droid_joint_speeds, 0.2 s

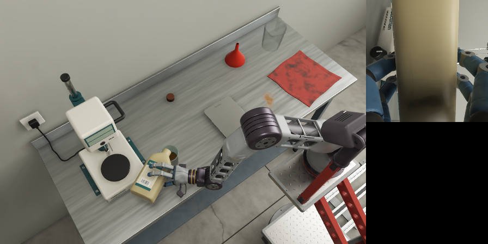R joints -66 52 114 18 -73 -1, 587 638 141, 65 76 -7, 8 2 100, 56, tips 18 -36 146, 18 36 146, -18 36 146, -18 -36 146. Torso joints 506. Base. Camera 97 792 1377, 43 -28 -86, -57 -82 -2

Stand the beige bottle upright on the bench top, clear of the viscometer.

[0.00, 0.00, 0.00, 0.00, 0.00, 0.00, 0.67, 0.000, 0.000, 0.000, 0.000, 0.000, 0.000, 0.000, 0.000, 0.000, 0.000, 0.000, 0.000, 0.000, 0.000, 0.000, 0.00]
